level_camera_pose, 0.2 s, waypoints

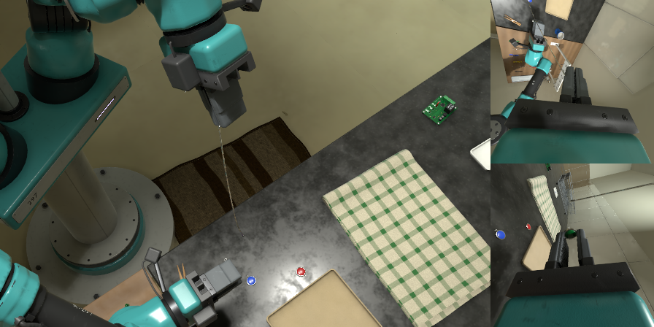R -44 928 292, 83 1 56, 1 -100 0, 18. L -32 549 375, 29 86 -41, 67 -49 -56, 1. Camera 1080, -2 88 48, 100 2 0
R489732323583501556501400500018 L492637344529586459567451444001

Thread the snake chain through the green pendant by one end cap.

R489732323583501556501400500000 L492637344529586459567451444000
